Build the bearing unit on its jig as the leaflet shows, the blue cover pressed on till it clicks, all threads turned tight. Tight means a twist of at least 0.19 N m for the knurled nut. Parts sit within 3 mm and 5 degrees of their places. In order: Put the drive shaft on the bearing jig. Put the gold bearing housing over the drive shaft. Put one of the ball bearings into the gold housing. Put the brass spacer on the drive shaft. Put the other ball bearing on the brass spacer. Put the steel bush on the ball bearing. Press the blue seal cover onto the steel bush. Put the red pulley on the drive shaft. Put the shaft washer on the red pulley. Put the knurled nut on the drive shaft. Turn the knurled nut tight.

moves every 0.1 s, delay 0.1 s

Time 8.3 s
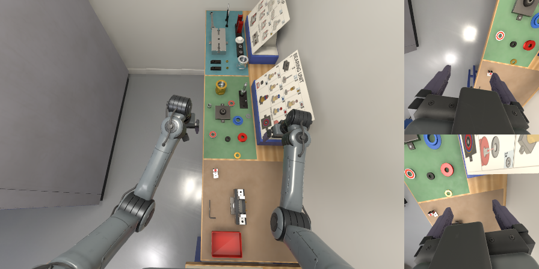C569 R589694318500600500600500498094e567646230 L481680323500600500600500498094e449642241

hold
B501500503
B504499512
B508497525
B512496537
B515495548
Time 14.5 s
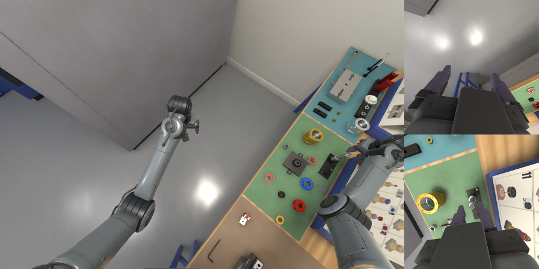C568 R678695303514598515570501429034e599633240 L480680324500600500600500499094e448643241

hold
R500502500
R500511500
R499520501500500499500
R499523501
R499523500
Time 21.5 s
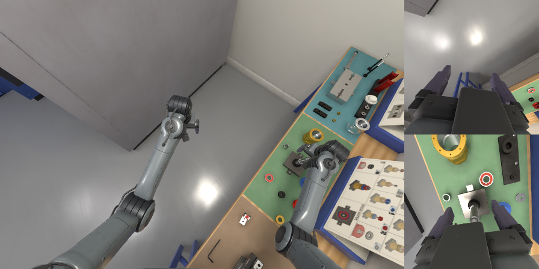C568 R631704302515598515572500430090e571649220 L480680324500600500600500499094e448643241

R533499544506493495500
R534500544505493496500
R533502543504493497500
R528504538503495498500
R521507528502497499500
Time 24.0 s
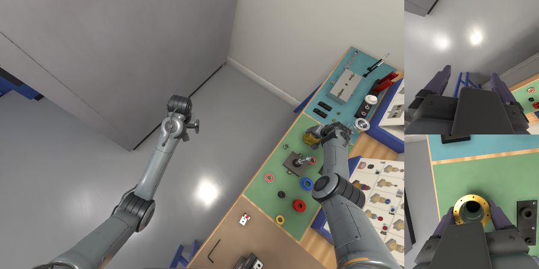C568 R654718334520594528582500442076e594626254 L480680324500600500600500499094e448643241

R500498500500500500490
R500486500500500500490
R500470500
R499455499
R497446496
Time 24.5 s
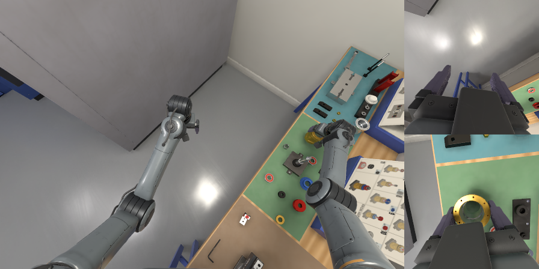C568 R654709334519594528582500442076e591630251 L480680324500600500600500499094e448642241

R494444491
R489447486
R483453478
R478461471
R473475464
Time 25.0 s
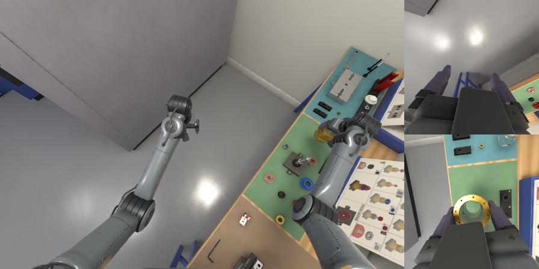C568 R648682325520594528582500442076e583640239 L480680324500600500600500499094e448642241

R469486459
R467495456499501500500
R468499458
R475504466500500500500
R482506476
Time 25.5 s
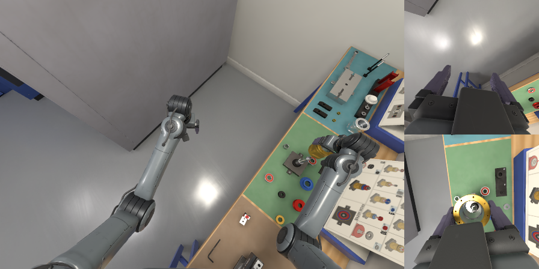C568 R631677302520594528581500442076e571649218 L480680324500600500600500499094e448642241

R491504488
hold
hold
hold
R500508500
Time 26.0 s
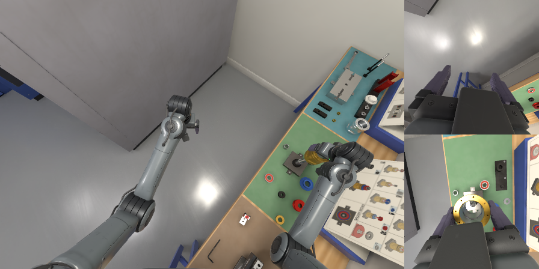C568 R628679298520594528581500442076e566650211 L480680324500600500600500499094e448643241

R500519500
R499529500
R499536500
R500540500
R500540500e489500505
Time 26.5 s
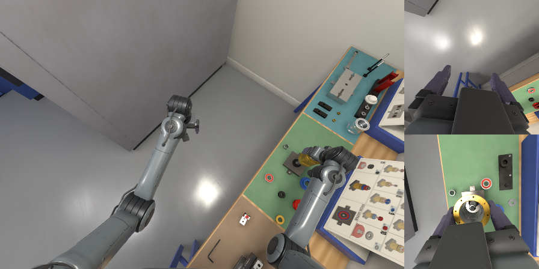C568 R628694298520594528581500442076e563650211 L480680324500600500600500499094e448643241

R500535500e491500507
R499528500e495500504
R500520500e498500502
R500513500e499500502
R500508501e500500502
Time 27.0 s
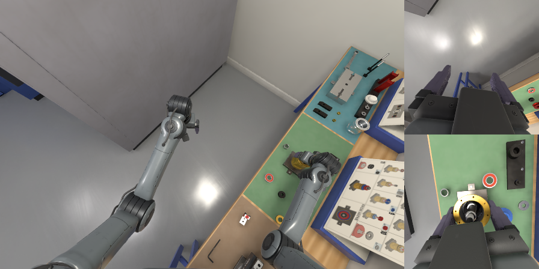C568 R628711298520594528581500442076e559650213 L480680324500600500600500499094e448643241

R500507500e501500501
R501503500e501500500
hold
hold
R500501500500500500512
hold
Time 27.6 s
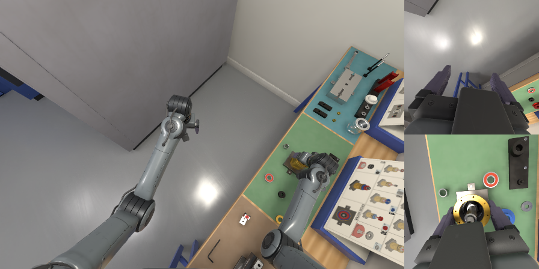C568 R628713298520594528581500442076e559650213 L480680324500600500600500499094e448642241

hold
hold
hold
hold
R500493500
R500481500
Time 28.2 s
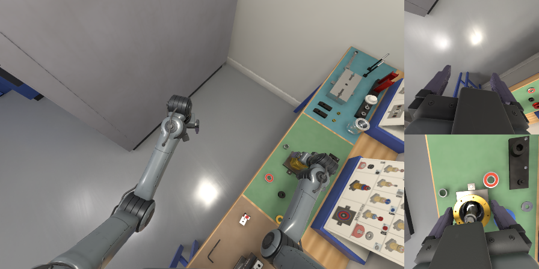C568 R628713298520594528581500442088e559650213 L480680324500600500600500499094e448643241

R501468500498501502500
R501458499494502504500
R503457499492502505500
R506466500493501505500
R513484502494501506500
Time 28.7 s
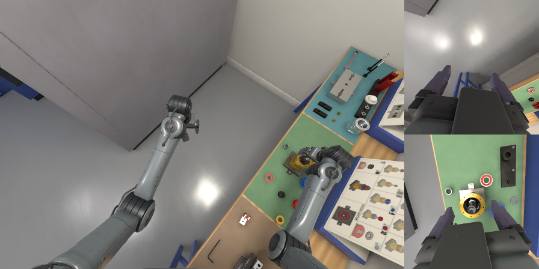C568 R628694297515597520580500440088e568650215 L480680324500600500600500499094e448643241

R522506503493501506500
R531519505492502506500
R536525506491502507500
R534525506492502507500
R527523504494502505500
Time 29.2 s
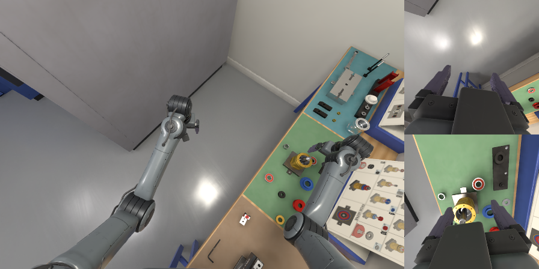C568 R641699300505600506578500438088e579645228 L480680324500600500600500499094e448643241

R518528502496501503500
R510538501498501501500
R504540501
R501533500501501499500
R500521500
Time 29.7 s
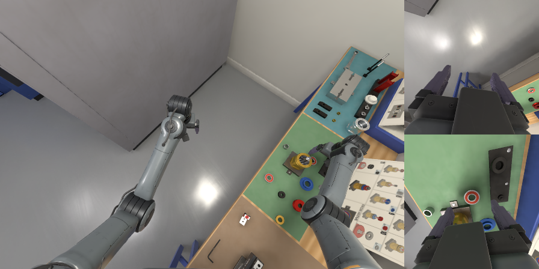C568 R650717301499600499577500436088e590637239 L480680324500600500600500499094e448643241

hold
hold
R500500500
hold
R500500500500500500472
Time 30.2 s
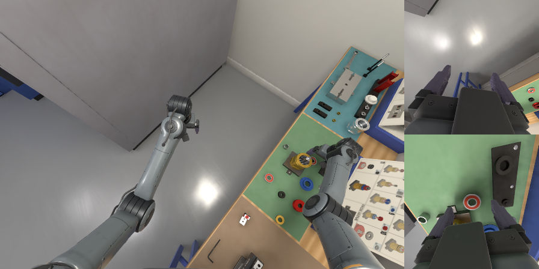C568 R650722301500600500576500435088e591637240 L480680324500600500600500499094e448643241

hold
hold
hold
hold
hold
hold
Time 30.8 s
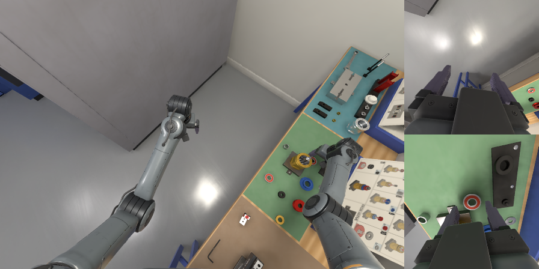C568 R650722301500600500576500435060e591637240 L480680324500600500600500499094e448643241

hold
R500505500
R501513500
R501517500
R501517500
R500513500
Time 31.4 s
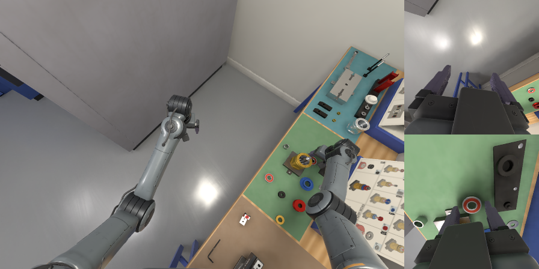C568 R651727301500600500576500435060e593635242 L480680324500600500600500499094e448643241

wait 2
R500500500
hold
R500500500500500500460
R500500500500500500460
R500500500500500500460
hold
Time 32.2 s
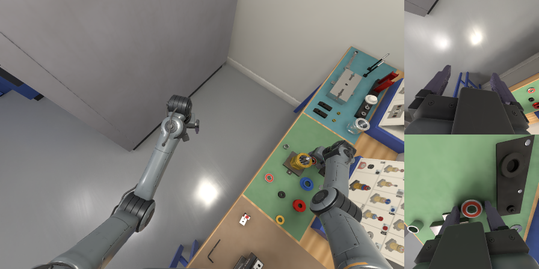C568 R651730301500600500576500435060e595633244 L480680324500600500600500499094e448643241

hold
R500500500500500500460
R500500500500500500490
R500500500500500500490
R500493500500500500490
R500479500
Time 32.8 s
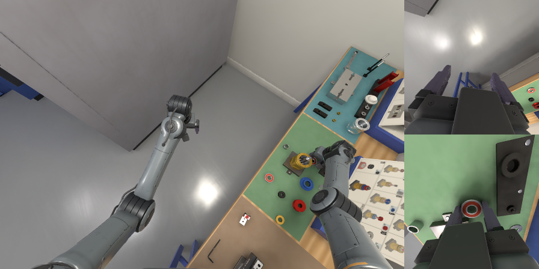C568 R651730301500600500576500435048e594634243 L480680324500600500600500499094e448643241

R498466500
R496455499
R493448499
R490447499
R489454498
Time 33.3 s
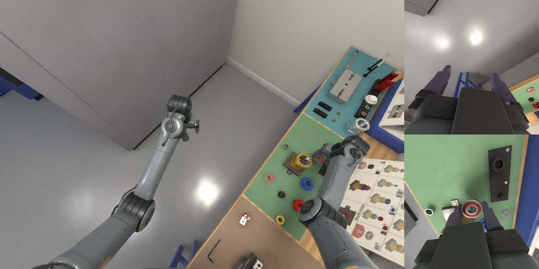C568 R649710301500600501576500435048e587640236 L480680324500600500600500499094e448642241

R491464498
R494477499
R498490500
hold
hold
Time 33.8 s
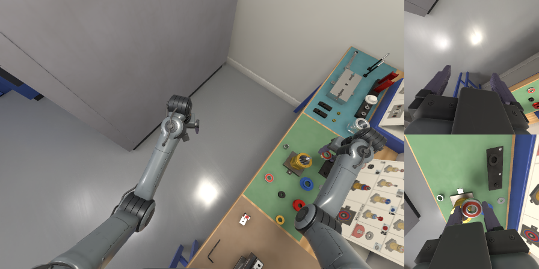C568 R645694300500600500576500435048e585642233 L480680324500600500600500499094e448642241

R500500501 B500500499
R498500503 B500500498
R497499505500499500500 B500500496
R495499508500498500500 B500500493
R493500510500498500500 B500500490
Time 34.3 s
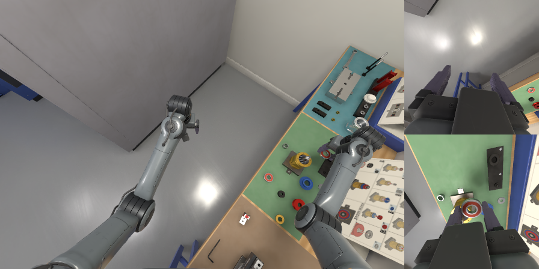C568 R644694301500600500577500436048e585642233 L480680324500600500600500498094e448643241

R491500511500498500500 B500500488
R489500513500497500500 B500500486
R488500516500497500500 B500500485
R487500518500497500500 B500500483
R485499518500496500500 B500500481
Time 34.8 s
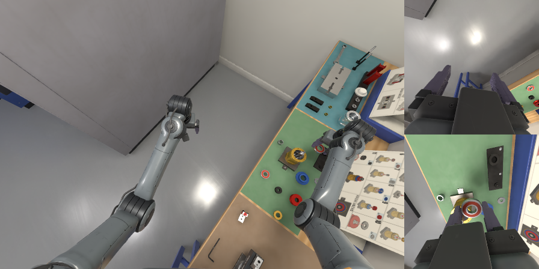C569 R639695307500600500579500439048e584642235 L480682323500600500600500498094e448644240

R484499519500495500500 B500500480
R483500520500496500500 B500500479
R481500521500496500500 B500500478
R480499521501495500500 B500500477
R480500521500495500500 B500500477
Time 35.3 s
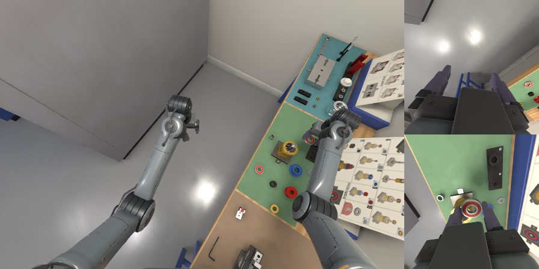C568 R637694318500600500584500446048e590639241 L490680325500600500600500496094e456643243

R480500521500495500500 B500500477
R480499521500495500500 B500500477
R479499519500496500500 B500500477
R479500518500496500500 B500500478
R480500517500496501500 B500500479
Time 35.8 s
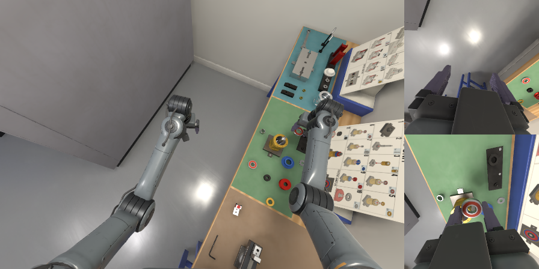C568 R620697333500600500589500454048e582638251 L483683327500600500600500497094e451645244

R480500517500496501500 B500500480
R482499516501496500500 B500500481
R483500513501496500500 B500500482
R485500511500497500500 B500500484
R486500510500498500500 B500500486
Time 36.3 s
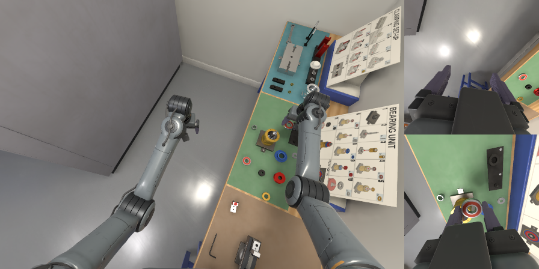C569 R611695338500600500592500460048e579634253 L483682324500600500600500497094e450644242

R488499509500498500500 B500500488
R490499507500498500500 B500500491
R493500505500498500500 B500501493
R495500504 B500500495
hold
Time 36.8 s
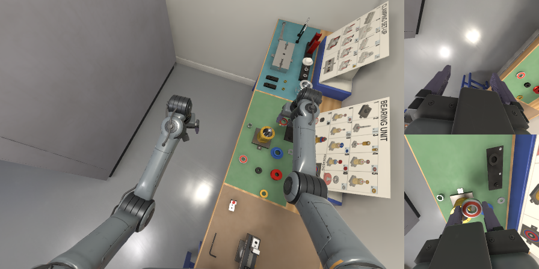C569 R607694341500600500593500463048e579631256 L485680325500600500600500497094e452643242

hold
hold
hold
R492494495
R482490490
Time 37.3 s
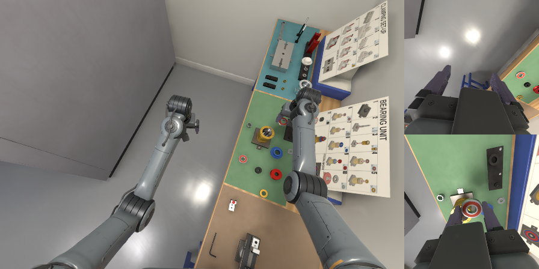C569 R606693341500600500593500463048e578632255 L485680325500600500600500497094e452643242

R471491484
R466494481
R471500484
R481506490
R492504496
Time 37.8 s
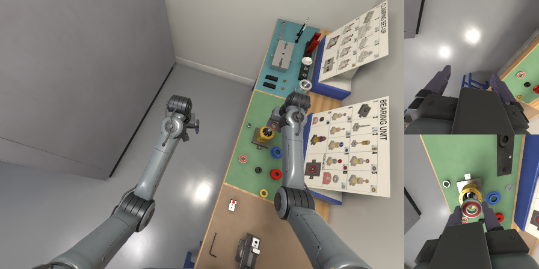C569 R591691333500600500593500463048e573640245 L485680324500600500600500497094e452643242

R498501499
hold
hold
R500507500
R500514499
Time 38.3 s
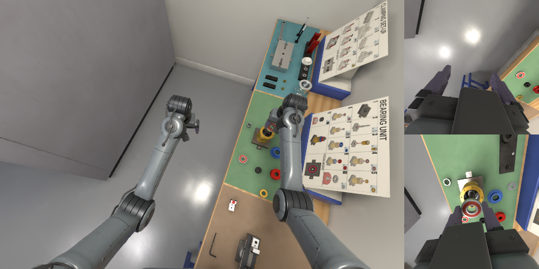C569 R591692333500600500593500463048e572640245 L485680324500600500600500497094e452643242

R500515499
R500514500
R500515501
R500517500
R500517500
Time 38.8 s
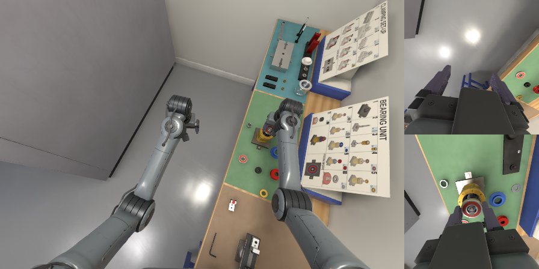C569 R591702333500600500593500463048e571640245 L485680324500600500600500497094e452643242

R500514500
R500510500
R500507500
hold
R500501500
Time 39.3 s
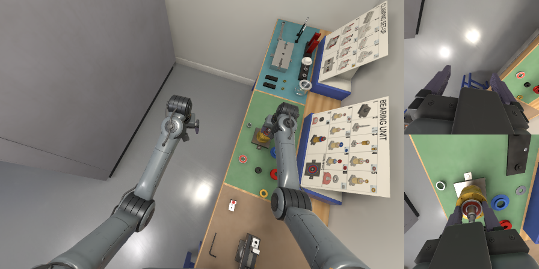C569 R591707333500600500593500463048e571640246 L485680325500600500600500497094e452643242

hold
hold
R500500500500500500513
hold
hold
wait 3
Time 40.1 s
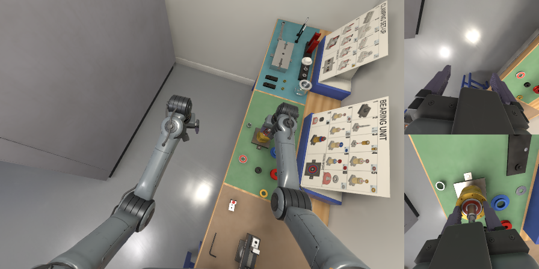C569 R591707333500600500593500463059e571640246 L485680324500600500600500497094e452643242

R500499498
R499495490
R497492480
R496497465
R495504454
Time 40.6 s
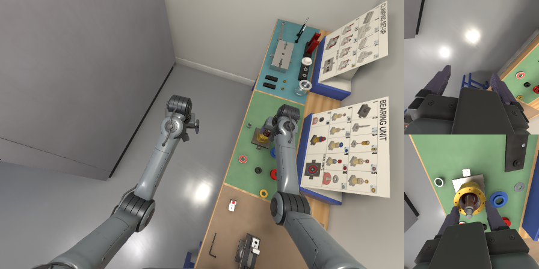C569 R590705327500600501593500463061e570644236 L485680325500600500600500497094e452643242

R495509448
R495510448
R495511449
R494512449
R495513450
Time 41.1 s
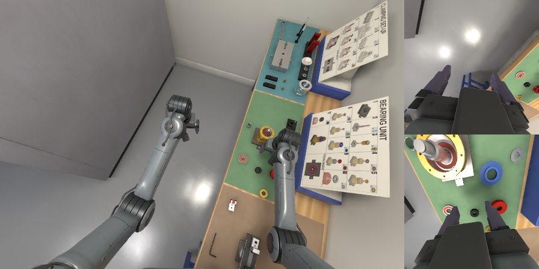C569 R587710299500600501593500464061e565651208 L485680325500600500600500497094e452643242

R495514450
R495514450
R494514450
R495515451
R495516453
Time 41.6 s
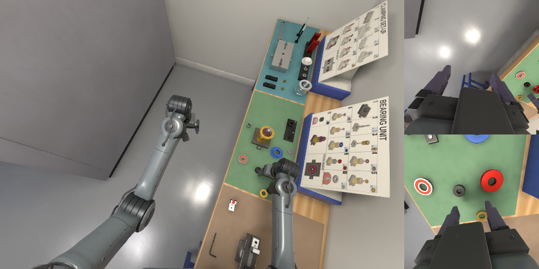C569 R584717271500600500593500463061e557648183 L485680324500600500600500497094e452643242

R496515463
R497513475
R499507488
hold
hold
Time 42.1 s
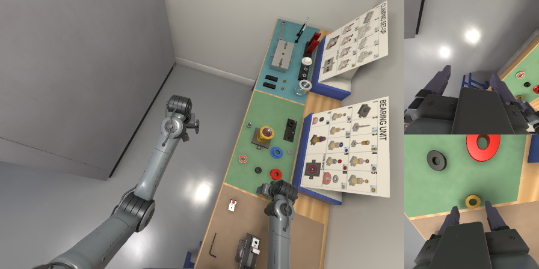C569 R582723257500600500593500463061e551645175 L485680324500600500600500497094e452643242

hold
hold
hold
R499500501
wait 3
R501509500500500500494
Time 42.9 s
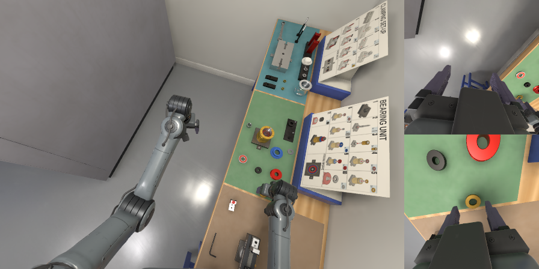C569 R582723257500600500593500463061e551645175 L485680324500600500600500497094e452643242

R502517501
R502518501
R502514500
R501508500
R500503500
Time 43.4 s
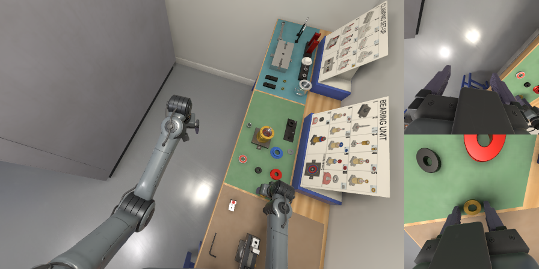C569 R583731257500600500593500463055e550646178 L485680324500600500600500497094e452643242

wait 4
R500500500500500500460
R500500500500500500460
R500500500500500500460
hold
hold
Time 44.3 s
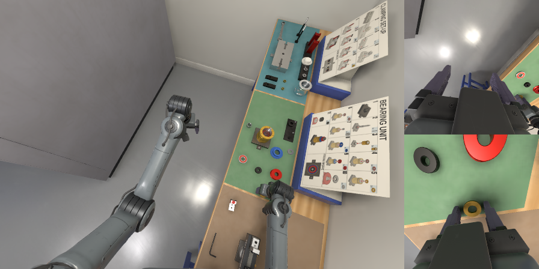C569 R583731257500600500593500463045e550646178 L485680324500600500600500497094e452643242

R500500500500500500460
R500500500500500500490
R500500500500500500490
R501496503500500500490
R501488510
R502480522
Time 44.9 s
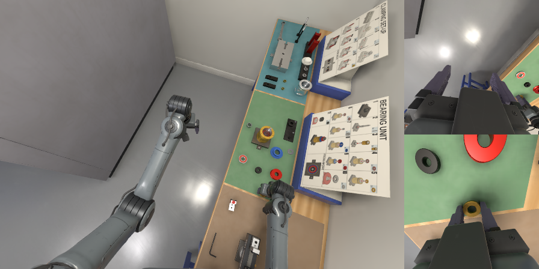C569 R583729259500600500593500463041e551646179 L485680324500600500600500497094e452643242

R504476534
R504474541
R504474544
R504475544
R504475543
